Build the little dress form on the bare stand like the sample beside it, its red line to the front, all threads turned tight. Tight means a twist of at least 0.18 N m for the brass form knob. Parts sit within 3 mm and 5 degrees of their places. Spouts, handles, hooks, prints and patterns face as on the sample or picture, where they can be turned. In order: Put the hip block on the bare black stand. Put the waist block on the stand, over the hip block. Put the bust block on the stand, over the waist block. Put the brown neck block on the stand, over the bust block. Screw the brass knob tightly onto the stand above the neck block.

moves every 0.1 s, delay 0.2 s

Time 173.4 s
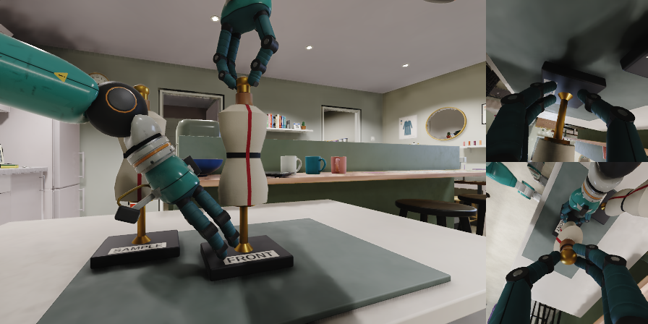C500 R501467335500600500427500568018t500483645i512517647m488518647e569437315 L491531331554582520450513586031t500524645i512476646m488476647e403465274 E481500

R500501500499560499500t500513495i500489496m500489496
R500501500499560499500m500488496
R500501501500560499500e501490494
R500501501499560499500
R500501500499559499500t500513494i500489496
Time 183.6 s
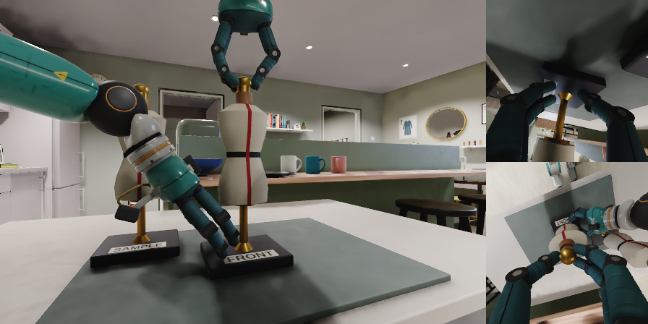C500 R501468336500600500400500502017t500482645i512517646m488516646e569419303 L491531331554582520450512586031t500524645i512476646m488476647e403465274 E481500

hold
hold
Rt500511495i500492497m500492497
R499501499500496500500t500504498i500497499m500497499
R499500499500489500500t500499500i500501500m500501500
R499500500500479500500t500498500i500502500m500502500
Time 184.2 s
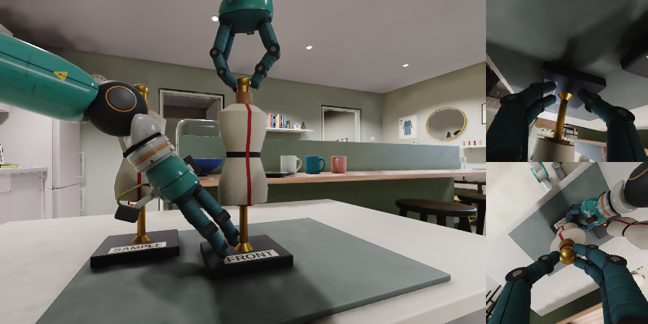C500 R501468335500600500402500521017t500482645i512517646m488516646e568418302 L491531331554582520450512586032t500525645i512476646m488476647e403465274 E481500

R500500500500463501500t500497500i500503500m500503500
R500500500500448501500t500496500i500504500m500504500
R500500501501442501500t500495500i500504500m500506500e501508507 Lt500506502
R499500502501441501500t500497500
R499500501501441501500m500502500
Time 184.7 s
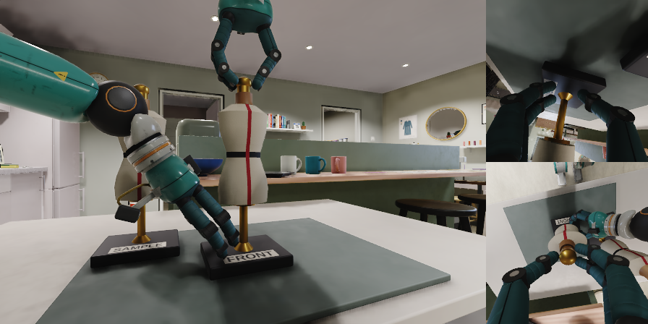C500 R501468335500600500409500460026t500478645i512521647m488520647e569422305 L491531331554582520450512586032t500525645i512476646m488476647e403465274 E481500

R500501501501442500500i500501500
R500501501501442500500e499507506
R499501501501441501500
R499500501500441501500
R499501501500441500500 Lt500506501
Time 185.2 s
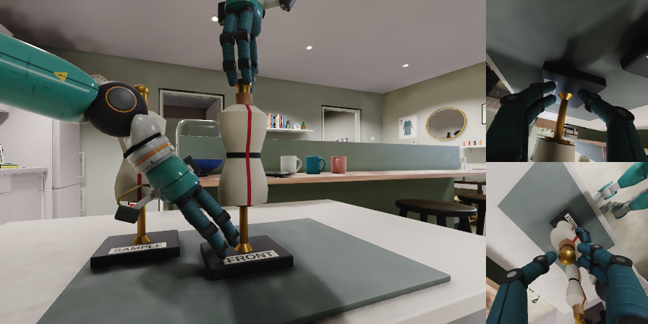C500 R501468336500600500483500402031t500476645i512523647m488524647e569426308 L491531331554582520450512586032t500525646i512476646m488476647e403465274 E481500

R499500500501441501500e498506504
R500500500501441501500
R500500500501442501500
R499501500501441501500
R500500500501441500500e499507504
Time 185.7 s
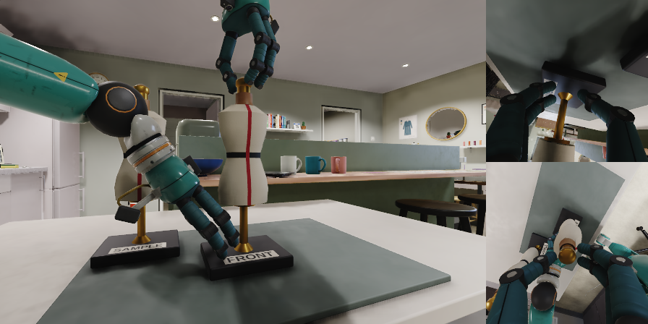C500 R501468335500600500586500448031t500476645i512523647m488523647e569431312 L491531331554582520450512586032t500525645i512476646m488476647e403465274 E481500

R500500500500441500500e499503502
R500500500500441501500e500499500
R500501500500441501500
R500501500501441501500e501499499 Lt500505502
R500501500501442501500
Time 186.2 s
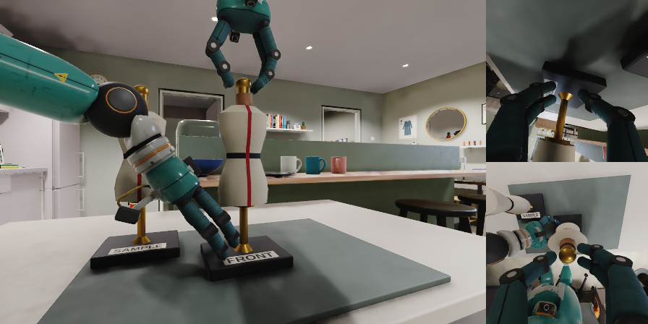C500 R501468335500600500585500552031t500476645i512523647m488523647e569434313 L491531331554582520450512586032t500525645i512476646m488476647e403465274 E481500

R501499500501441501500e501501500
R501501501500441500500e501499499
R501500501500442501500e501498499
R500500501501443501500e501500500
R501501501501452501500e502499499
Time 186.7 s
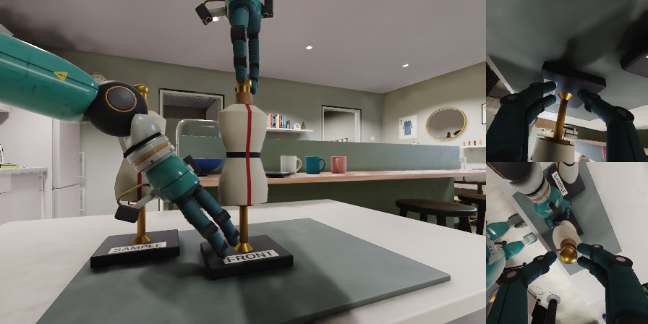C500 R501468335500600500493500600031t500476645i512523647m488523647e569433313 L491531331554582520450512586032t500525646i512476646m488476647e403465274 E481500

R500500501500463500500 Lt500505501
R500500501500480500500
R500501501500493500500
hold
R500500500 Lt500506501
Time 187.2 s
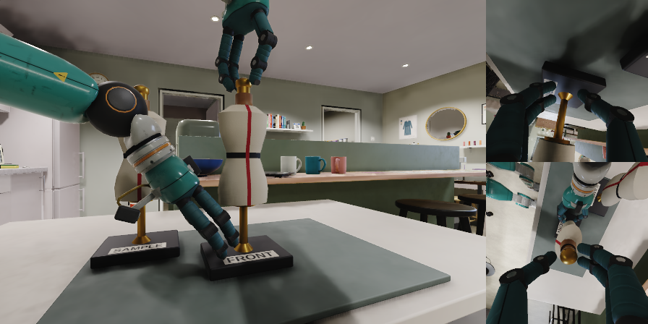C500 R501468335500600500433500574031t500476645i512523647m488523647e569434313 L491531331554582520450512586031t500524645i512476646m488476647e403465274 E481500

Rt500503500i500496500m500496500
Rt500504500i500495500m500495500
Rt500504500i500495500m500495500
Rt500504500i500495500m500495500
Rt500504501i500499500m500498500
Rt500504501m500500499
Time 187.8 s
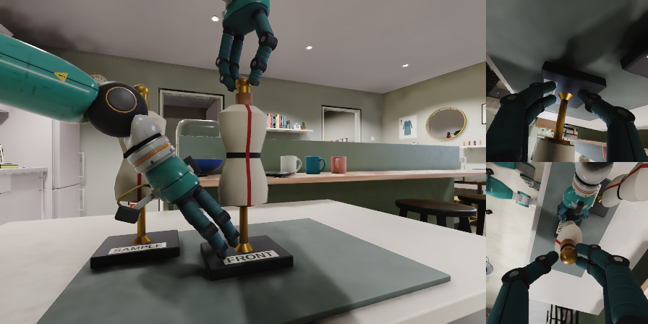C500 R501468335500600500433500574024t500479645i512520647m488520647e569434313 L491531331554582520450512586032t500525645i512476646m488476647e403465274 E481500

Rt500501500i500498499m500498499
Rt500511495i500488496m500488496
Rt500523488i500478491m500478492
Rt500530482i500473488m500473488
R500500500500502500500
R500500500500512500500i500474488m500474488
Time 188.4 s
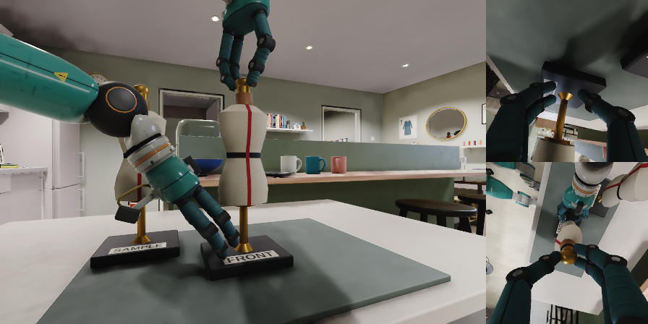C500 R501468335500600500433500574016t500484645i512516646m488517646e569434313 L491531331554581520450512586032t500525645i512476646m488476647e403465274 E481500

R500500500499524500500t500529483
R499500500499538499500e500493496
R499500501499549499500
R499500500499554499500 Lt500505502
R500501501499555499500e500491494
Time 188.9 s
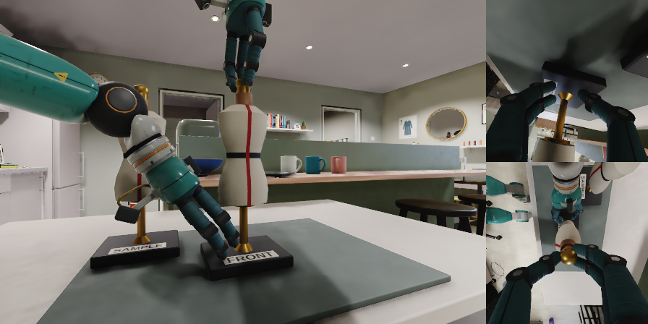C500 R501468335500600500481500598015t500484644i512516646m488516646e569432312 L491531331554582520450512586032t500525645i512476646m488476647e403465274 E481500

R500501501499556499500
R500501501499556499500
R500501501499555500500e500492495
R500501501499555500500
R500501501499556499500
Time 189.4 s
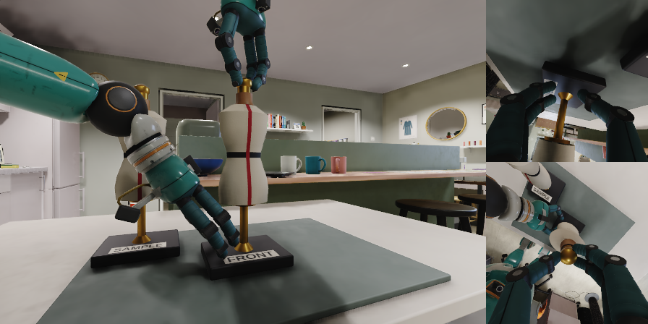C500 R501468335500600500574500568015t500484645i512516646m488516646e569427309 L491531331554581520450512586031t500524646i512476646m488476647e403465274 E481500

R500501501499556499500e499491494
R500501501499555500500
R501501500499555500500
R501501500499556500500e499490493
R500501500499554499500
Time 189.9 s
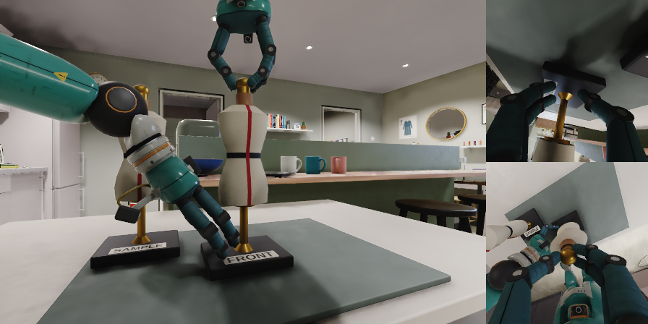C500 R501468336500600500596500472015t500483645i512516646m488516646e569423306 L491531331554581520450512586031t500524646i512476646m488476647e403465274 E481500

R500501500499548499500e500499499 Lt500506501
R500501500499540500500
R500501500499530500500
R500501500499521500500
R500501500500512500500t500530483i500476489m500475489e501504503
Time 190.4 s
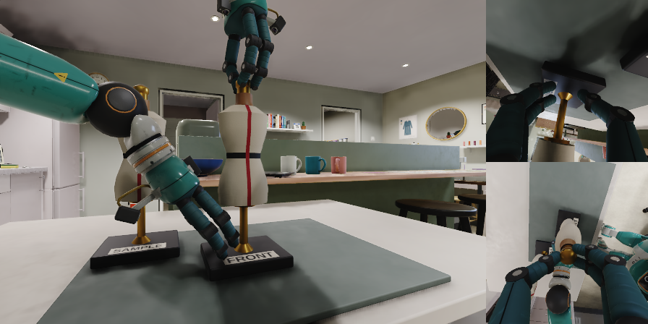C500 R501468336500600500546500411015t500483645i512515646m488516646e568421304 L491531331554582520450512586032t500525645i512476646m488476647e403465274 E481500

R500501500500507500500
hold
hold
R500501499499513500500
R500501499499527500500 Lt500505501
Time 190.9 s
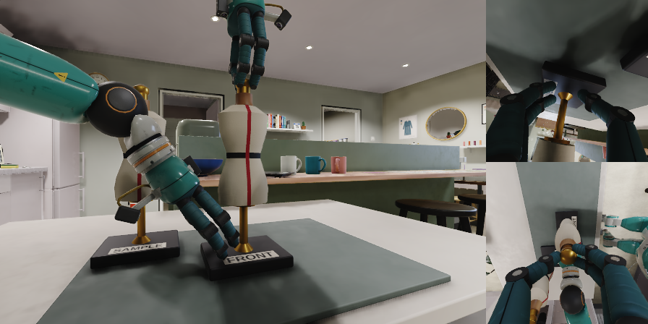C500 R501468336500600500534500406015t500483645i512516646m488516646e569421305 L491531331554581520450512586032t500525645i512476646m488476647e403465274 E481500

R500501500500536499500e501502501
R500501499500538499500
R500501500499528500500
R500501500499514500500 Li500501500
hold
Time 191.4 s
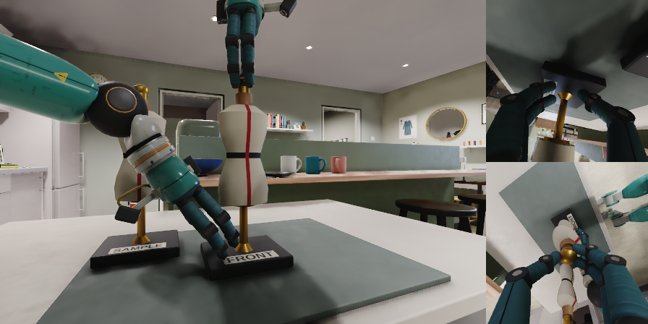C500 R501468336500600500480500402015t500483645i512516646m488516646e569421305 L491531331554582520450512586032t500525645i512476646m488476647e403465274 E481500

hold
R500501499500514500500
R500501499500528500500e501500500 Lt500505502
R500501499499536499500
R500501499499539499500
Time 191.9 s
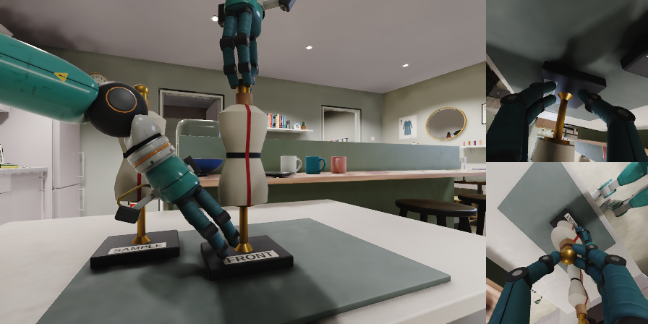C500 R501468336500600500458500409015t500483645i512515646m488516646e569421304 L491531331554581520450513586032t500525645i512476646m488476647e403465274 E481500

R500501499500528500500
R499501500500514500500
R499501500
hold
hold
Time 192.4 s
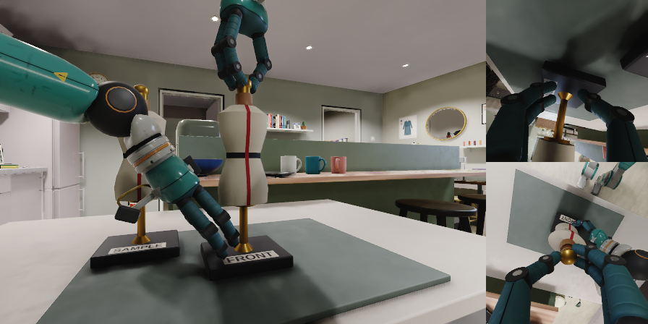C500 R501468336500600500426500432015t500483645i512515646m488516647e569420304 L491531331554582520450512586031t500525645i512476646m488476647e403465274 E481500

R499501500500506500500e502506505
R499501500500511500500
R500501500499514500500e501504503
R499501500499514500500
R499501500500511500500
